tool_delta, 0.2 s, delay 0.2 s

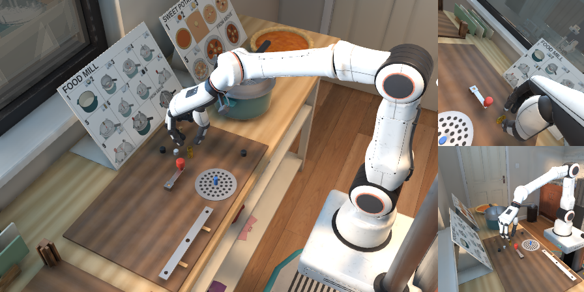R -98 909 955, 0 100 1, -99 0 14, 25, tips 21 43 176, 34 90 178, 8 90 178, -14 57 94, -30 55 84. Camera 999, -1 70 71, 100 1 0

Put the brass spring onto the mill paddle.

R498498531500501500499t500500500i499499500r500500500l500500500
